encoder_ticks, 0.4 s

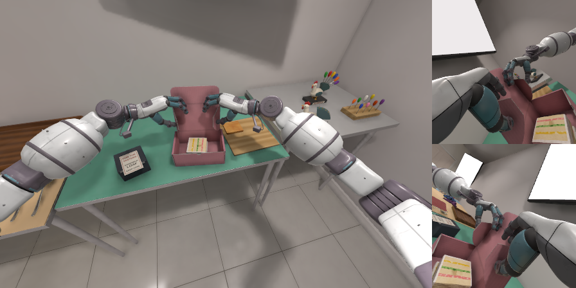R joints 62 42 -39 98 101 -33 -49, 796 -80 206, 39 56 -73, 34 64 69, 60, tips 21 18 153, 30 97 155, 6 98 155. L joints 74 44 -53 90 127 -36 -70, 806 72 202, 29 -62 -73, -23 69 -68, 60, tips 21 -17 153, 30 -97 154, 5 -98 154. Torso joints 473. Base. Head -8 46. Camera 200 -11 635, 69 -10 -72, -14 -99 0
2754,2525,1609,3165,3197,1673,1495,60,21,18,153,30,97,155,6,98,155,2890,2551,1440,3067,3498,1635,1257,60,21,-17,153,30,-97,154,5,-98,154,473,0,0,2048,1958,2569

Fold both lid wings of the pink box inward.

2759,2530,1608,3164,3193,1660,1488,57,22,21,153,30,97,154,6,97,155,2893,2552,1441,3063,3489,1622,1253,56,23,-22,153,30,-97,154,6,-98,154,473,0,0,2048,1958,2569
